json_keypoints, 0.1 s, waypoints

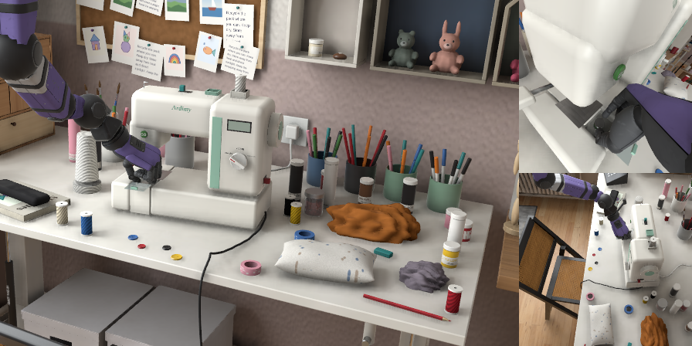R 365 -115 881, 35 9 -93, 24 -97 0, 7, tips 14 29 121, 16 66 121, 7 37 86, -8 31 78, -18 32 71. Base. Camera -1121 -622 1455, 93 15 -33, 17 -98 6
{"arm": {"points": [322.8, -125.4, 992.9, 361.6, -101.8, 881.0, 368.1, -127.9, 881.0], "thumb": [14.1, 29.4, 120.7], "index": [15.8, 66.1, 121.0], "middle": [6.6, 36.5, 86.4], "ring": [-8.4, 31.2, 78.4], "little": [-18.3, 32.2, 70.6]}, "base": [0.0, 0.0, 0.000]}

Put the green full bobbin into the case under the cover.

{"arm": {"points": [318.0, -126.6, 1005.2, 352.9, -86.5, 893.3, 367.7, -146.6, 893.5], "thumb": [15.4, 4.9, 122.9], "index": [13.0, 89.1, 121.0], "middle": [6.6, 36.2, 86.1], "ring": [-9.2, 31.0, 77.6], "little": [-17.8, 31.9, 70.2]}, "base": [0.2, 0.4, -0.001]}
